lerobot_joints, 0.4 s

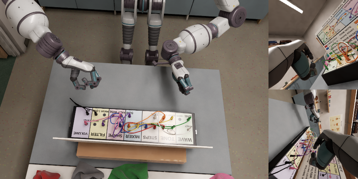R joints 62 72 -67 116 105 -27 -90, 625 -230 234, 67 19 -72, -16 98 11, 7, tips 24 39 134, 26 77 136, 8 54 93. L joints 17 42 -49 123 -61 -81 83, 575 238 148, 72 39 -57, -55 -17 -82, 7, tips 24 -39 133, 26 -78 135, 9 -55 92. Torso joints 551. Base. Camera 1067 -18 1194, -43 0 -90, -6 100 3
{"right_j1.pos": 62.2, "right_j2.pos": 72.1, "right_j3.pos": -67.1, "right_j4.pos": 116.4, "right_j5.pos": 105.0, "right_j6.pos": -27.3, "right_j7.pos": -89.9, "right_grip.pos": 6, "right_thumb_x.pos": 24.3, "right_thumb_y.pos": 38.9, "right_thumb_z.pos": 133.7, "right_index_x.pos": 26.2, "right_index_y.pos": 77.4, "right_index_z.pos": 135.7, "right_middle_x.pos": 8.4, "right_middle_y.pos": 54.4, "right_middle_z.pos": 93.3, "left_j1.pos": 17.4, "left_j2.pos": 41.8, "left_j3.pos": -49.4, "left_j4.pos": 122.7, "left_j5.pos": -60.7, "left_j6.pos": -81.4, "left_j7.pos": 82.8, "left_grip.pos": 6, "left_thumb_x.pos": 24.0, "left_thumb_y.pos": -39.1, "left_thumb_z.pos": 133.2, "left_index_x.pos": 26.2, "left_index_y.pos": -77.7, "left_index_z.pos": 135.1, "left_middle_x.pos": 8.8, "left_middle_y.pos": -54.5, "left_middle_z.pos": 92.4, "t1.pos": 551.4, "forward.pos": 0.0, "left.pos": 0.0, "turn_left.pos": 0.0}

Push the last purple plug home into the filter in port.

{"right_j1.pos": 67.4, "right_j2.pos": 77.4, "right_j3.pos": -72.0, "right_j4.pos": 124.5, "right_j5.pos": 79.7, "right_j6.pos": -28.7, "right_j7.pos": -50.3, "right_grip.pos": 6, "right_thumb_x.pos": 23.6, "right_thumb_y.pos": 38.8, "right_thumb_z.pos": 133.9, "right_index_x.pos": 25.6, "right_index_y.pos": 77.5, "right_index_z.pos": 135.3, "right_middle_x.pos": 8.3, "right_middle_y.pos": 54.5, "right_middle_z.pos": 93.5, "left_j1.pos": 17.5, "left_j2.pos": 41.7, "left_j3.pos": -49.3, "left_j4.pos": 122.8, "left_j5.pos": -60.6, "left_j6.pos": -81.4, "left_j7.pos": 82.8, "left_grip.pos": 5, "left_thumb_x.pos": 24.1, "left_thumb_y.pos": -38.8, "left_thumb_z.pos": 132.8, "left_index_x.pos": 26.0, "left_index_y.pos": -78.2, "left_index_z.pos": 135.0, "left_middle_x.pos": 8.8, "left_middle_y.pos": -54.6, "left_middle_z.pos": 92.0, "t1.pos": 551.0, "forward.pos": 0.0, "left.pos": 0.0, "turn_left.pos": 0.0}
